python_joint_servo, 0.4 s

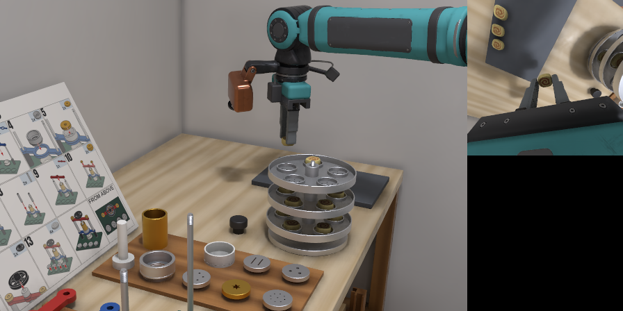R joints 44 9 86 0 85 -61, 554 -483 131, 0 -1 -100, -29 96 -1, 28. Camera 623 743 536, 3 -94 -35, -100 -4 2
arm.servo_j([0.773, 0.156, 1.503, -0.007, 1.478, -1.068])
arm.gripper.move(0.028)

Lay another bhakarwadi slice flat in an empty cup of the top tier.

arm.servo_j([0.655, 0.052, 1.557, -0.003, 1.530, -0.799])
